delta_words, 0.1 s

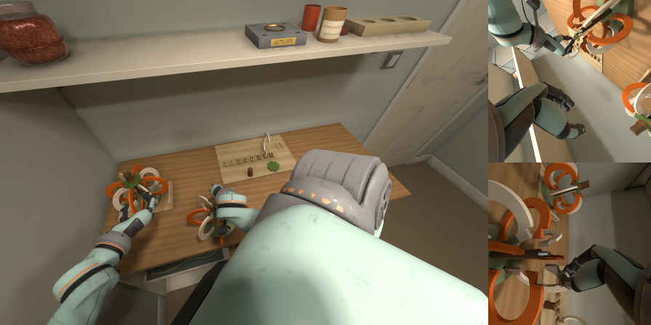R -68 576 350, 27 84 47, -80 -7 59, 1, tips 12 31 105, 18 44 106, 3 46 105. L -292 444 241, -55 25 79, -82 -2 -57, 35, tips 12 -15 104, 18 -63 105, 3 -63 105. Base. Head -57 49. Camera 750, 0 76 66, 100 0 0

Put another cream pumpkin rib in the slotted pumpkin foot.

R right 0 tipaway 0 close 1t503513496i499490496m500496498 L right 0 tipaway 0 open 1t500500500i500500500 B500500500
